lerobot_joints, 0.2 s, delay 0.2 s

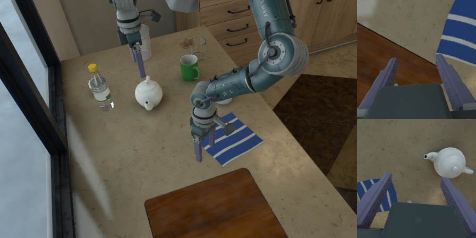R joints 64 5 -83 89 64 -93 81, 295 21 283, 0 0 -100, 0 -100 0, 80. L joints 1 64 -52 104 44 -55 -12, 178 306 119, 0 0 -100, -81 -58 -1, 61. Torso joints 842. Camera 375 841 862, -16 -67 -72, -95 31 -8
{"right_j1.pos": 63.9, "right_j2.pos": 5.0, "right_j3.pos": -83.1, "right_j4.pos": 88.5, "right_j5.pos": 63.9, "right_j6.pos": -93.4, "right_j7.pos": 81.2, "right_grip.pos": 100, "left_j1.pos": 0.7, "left_j2.pos": 64.0, "left_j3.pos": -51.6, "left_j4.pos": 103.6, "left_j5.pos": 43.6, "left_j6.pos": -55.1, "left_j7.pos": -12.4, "left_grip.pos": 76, "t1.pos": 841.8}

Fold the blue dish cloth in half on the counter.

{"right_j1.pos": 63.9, "right_j2.pos": 5.0, "right_j3.pos": -83.1, "right_j4.pos": 88.5, "right_j5.pos": 63.9, "right_j6.pos": -93.4, "right_j7.pos": 81.2, "right_grip.pos": 100, "left_j1.pos": -5.6, "left_j2.pos": 63.8, "left_j3.pos": -58.8, "left_j4.pos": 108.4, "left_j5.pos": 29.3, "left_j6.pos": -50.5, "left_j7.pos": -20.5, "left_grip.pos": 73, "t1.pos": 841.8}
